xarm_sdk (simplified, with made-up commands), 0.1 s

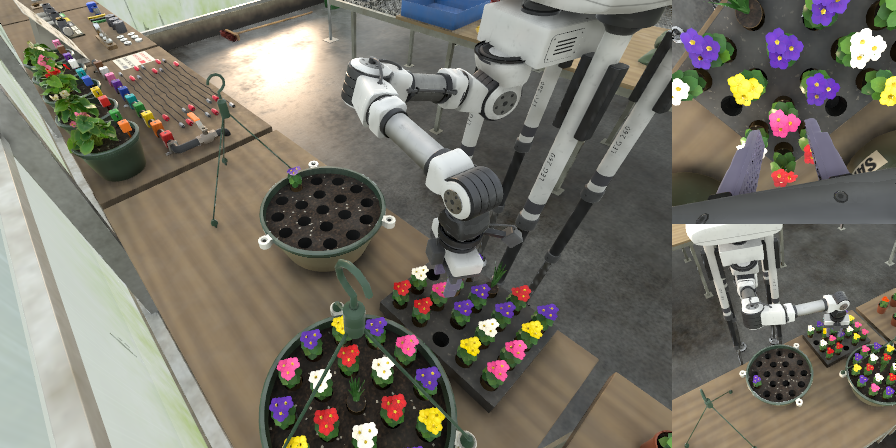R 595 350 979, -1 -1 -100, 26 97 -1, 42. Base. Camera 910 635 1557, -23 -64 -73, -92 39 -5
arm.set_servo_cartesian([594.6, 350.1, 978.9, -179.5, -0.3, 165.2])
arm.set_gripper_position(325)
base.move(0.0, 0.0, 0.0)

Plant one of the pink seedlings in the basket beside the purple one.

arm.set_servo_cartesian([594.2, 350.0, 975.7, -179.7, -0.3, 165.2])
base.move(-0.2, 0.0, 0.0)
